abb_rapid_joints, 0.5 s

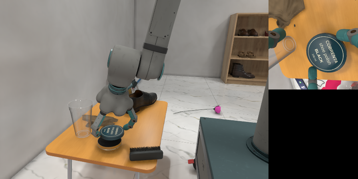R joints -21 81 31 54 -82 26 -31, 610 86 377, 31 -35 -89, -58 67 -47, 109, tips 0 -70 179, 54 29 179, -54 29 180. Camera 377 665 705, 22 -93 -30, -97 -24 1
MoveAbsJ [-21.1,80.5,31.2,54.4,-82.4,26.2,-30.6], vmax, fine, tool0;
g_MoveTo 109.5;
Set_thumb [0.0,-69.8,179.0];
Set_index [54.4,29.4,179.4];
Set_middle [-54.5,29.5,179.5];

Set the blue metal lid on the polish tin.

MoveAbsJ [-22.4,86.5,27.1,51.1,-78.7,26.7,-33.5], vmax, fine, tool0;
g_MoveTo 94.6;
Set_thumb [0.0,-69.6,179.3];
Set_index [45.9,28.2,178.6];
Set_middle [-46.8,27.7,178.6];
